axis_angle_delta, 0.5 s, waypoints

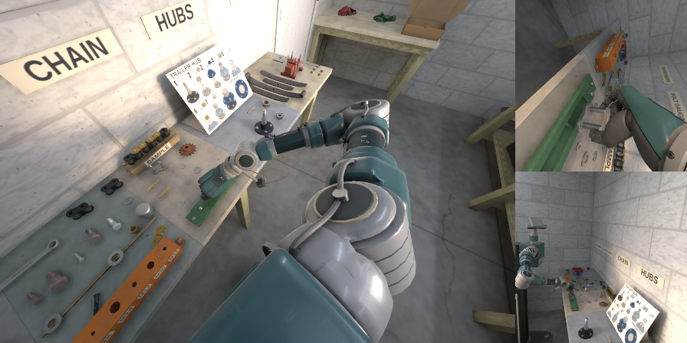R 440 -121 74, 60 15 -79, -24 97 0, 29, tips 15 17 124, 15 76 125, 7 46 62, -10 42 56, -22 42 51. Base. Camera 104 -53 637, 40 -37 -84, -68 -73 0

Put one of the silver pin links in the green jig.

position: -0.3 0.9 -1.4; rotation: -0.62 0.78 0.11 7.0; gripper: 1.4; thumb: 0.1 1.8 -0.3; index: 0.2 -1.7 -0.3; middle: 0.0 0.0 0.0; ring: 0.0 0.0 0.0; little: 0.0 0.0 0.0
base: 0.0 0.0 0.0
